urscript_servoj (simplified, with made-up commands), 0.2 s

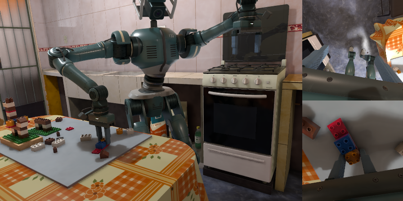R joints 72 79 -104 109 -105 61 -91, 349 -398 32, 0 0 -100, -82 -58 0, 35. L joints 116 37 -101 80 -70 98 -137, 515 213 373, 0 0 -100, 0 -100 0, 110. Torso joints 385. Base. Camera 1267 -522 411, -91 35 -23, 37 93 -6
right: servoj([1.2483, 1.3780, -1.8137, 1.9063, -1.8403, 1.0695, -1.5808])
right: rq_move(175)
left: servoj([2.0280, 0.6446, -1.7644, 1.3982, -1.2267, 1.7182, -2.3977])
left: rq_move(0)
set_torso([0.385])
set_base([0.000, 0.000, 0.0000])

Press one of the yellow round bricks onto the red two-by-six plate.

right: servoj([1.2457, 1.3785, -1.8141, 1.9104, -1.8501, 1.0644, -1.5732])
right: rq_move(150)
left: servoj([2.0287, 0.6436, -1.7641, 1.3971, -1.2263, 1.7190, -2.3981])
set_base([0.000, 0.000, -0.0003])
